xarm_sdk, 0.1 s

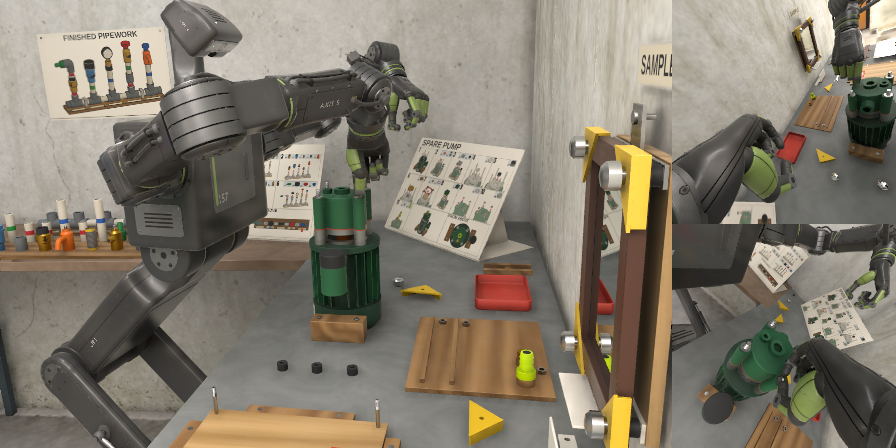R 374 -25 258, 0 -1 -100, -33 94 -1, 1, tips 18 35 106, 19 59 108, 6 43 68, -10 40 61, -21 39 55. L 371 297 338, 0 -26 -97, -82 55 -15, 8, tips 18 -30 106, 18 -64 108, 6 -44 74, -10 -40 66, -22 -39 60. Base. Camera 723 -1034 487, -36 90 -25, 93 36 -5
right.set_servo_cartesian([374.0, -24.9, 258.2, -179.6, -0.2, -160.7])
right.set_gripper_position(10)
right.move_thumb(17.8, 34.9, 105.7)
right.move_index(19.3, 58.6, 108.2)
right.move_middle(6.2, 43.5, 67.9)
right.move_ring(-9.6, 39.7, 60.7)
right.move_little(-21.0, 39.2, 54.7)
left.set_servo_cartesian([371.1, 296.9, 337.6, -171.3, -12.1, -125.9])
left.set_gripper_position(75)
left.move_thumb(17.8, -30.3, 106.3)
left.move_index(17.9, -63.9, 107.9)
left.move_middle(6.0, -43.6, 74.0)
left.move_ring(-9.8, -40.1, 66.1)
left.move_little(-21.5, -39.4, 60.0)
base.move(0.0, 0.0, 0.0)

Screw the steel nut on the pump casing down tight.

right.set_servo_cartesian([373.6, -26.3, 258.5, -180.0, 0.1, -185.4])
right.set_gripper_position(1)
right.move_thumb(18.6, 41.2, 103.2)
right.move_index(19.8, 50.9, 103.8)
right.move_middle(6.2, 43.5, 65.3)
right.move_ring(-9.6, 40.3, 58.1)
right.move_little(-20.8, 39.8, 53.0)
left.set_servo_cartesian([371.3, 296.7, 337.6, -171.3, -12.0, -125.9])
left.set_gripper_position(77)
left.move_thumb(17.7, -30.3, 106.6)
left.move_index(17.9, -63.7, 107.8)
left.move_middle(5.9, -43.7, 73.5)
left.move_ring(-9.8, -40.2, 65.8)
left.move_little(-21.3, -39.4, 59.5)
base.move(0.1, 0.0, 0.0)
